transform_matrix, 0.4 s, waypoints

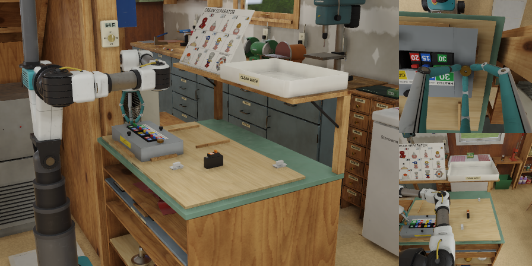R 439 211 958, 0 0 -100, 46 89 0, 24, tips 0 -18 199, 16 10 199, -16 9 199. Base. Camera -300 -1802 1558, 46 84 -30, 88 -48 -1
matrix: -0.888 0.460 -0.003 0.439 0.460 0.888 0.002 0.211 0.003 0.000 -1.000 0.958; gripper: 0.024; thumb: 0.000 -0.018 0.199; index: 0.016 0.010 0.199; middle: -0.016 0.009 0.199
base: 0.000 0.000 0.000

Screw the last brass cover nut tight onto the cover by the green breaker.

matrix: -0.922 0.387 -0.004 0.439 0.387 0.922 0.000 0.211 0.004 -0.001 -1.000 0.958; gripper: 0.008; thumb: 0.000 -0.011 0.197; index: 0.006 0.003 0.195; middle: -0.006 0.004 0.196
